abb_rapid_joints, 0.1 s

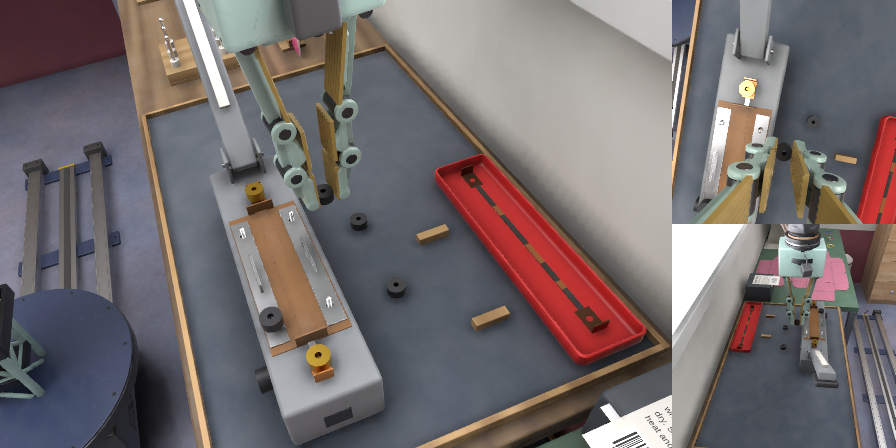R joints 33 41 109 0 29 -128, 642 -404 910, 0 0 -100, 100 7 0, 18. Torso joints 150. Camera 562 -781 1245, 16 67 -72, 94 -34 -11
MoveAbsJ [33.5,41.4,109.2,0.4,29.3,-127.6], vmax, fine, tool0;
g_MoveTo 17.5;
Set_torso [150.0];

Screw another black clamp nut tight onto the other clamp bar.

MoveAbsJ [33.7,40.6,111.3,-0.1,28.2,-146.1], vmax, fine, tool0;
g_MoveTo 0.0;
